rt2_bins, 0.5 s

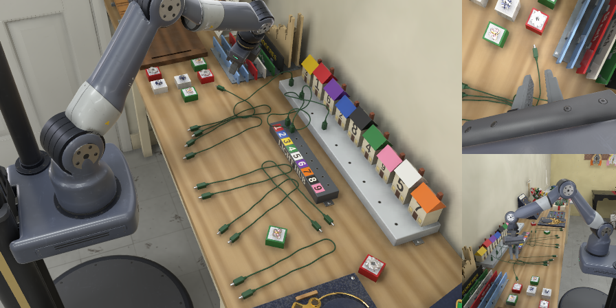R 553 293 966, -14 39 -91, 74 65 17, 22. Base. Camera 117 -913 1848, 24 68 -70, 94 -33 0

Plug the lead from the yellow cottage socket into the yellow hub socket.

0 126 133 99 123 164 103 204 128 128 128
